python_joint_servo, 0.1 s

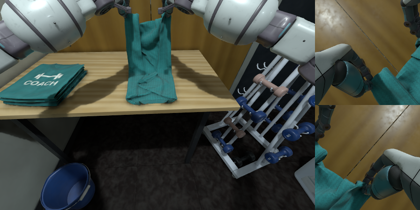R joints 127 34 -77 85 23 -48 56, 1050 -96 316, 71 0 -70, 69 21 69, 0, tips 22 52 153, 30 73 154, 6 65 156. L joints 123 35 -71 85 24 -48 50, 1049 118 317, 71 -1 -70, -69 20 -70, 0, tips 22 -51 152, 30 -70 155, 6 -67 153. Torso joints 279. Base. Head -3 44. Camera 260 -4 431, 72 -4 -70, -5 -100 0
right.servo_j([2.210, 0.594, -1.349, 1.480, 0.400, -0.842, 0.972])
right.gripper.move(0.000)
right.move_thumb(0.022, 0.052, 0.153)
right.move_index(0.030, 0.073, 0.154)
right.move_middle(0.006, 0.065, 0.156)
left.servo_j([2.138, 0.615, -1.234, 1.487, 0.415, -0.834, 0.877])
left.gripper.move(0.000)
left.move_thumb(0.022, -0.051, 0.152)
left.move_index(0.030, -0.070, 0.155)
left.move_middle(0.006, -0.067, 0.153)
torso.move(0.279)
base.move(0.000, 0.000, 0.000)
head.move(-0.052, 0.769)

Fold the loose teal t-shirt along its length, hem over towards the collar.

right.servo_j([2.205, 0.598, -1.348, 1.488, 0.393, -0.845, 0.976])
right.move_thumb(0.023, 0.066, 0.148)
right.move_index(0.030, 0.065, 0.151)
right.move_middle(0.006, 0.058, 0.152)
left.servo_j([2.133, 0.618, -1.232, 1.496, 0.409, -0.837, 0.882])
left.move_thumb(0.022, -0.059, 0.149)
left.move_index(0.029, -0.062, 0.152)
